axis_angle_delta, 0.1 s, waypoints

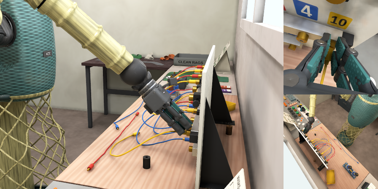R 912 -269 187, 71 7 -70, 10 -100 0, 13. Camera 1089 -1113 527, -34 90 -27, 94 35 0

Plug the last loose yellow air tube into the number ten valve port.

position: -0.1 0.0 0.1; rotation: 0.29 -0.23 -0.93 0.6; gripper: 2.6
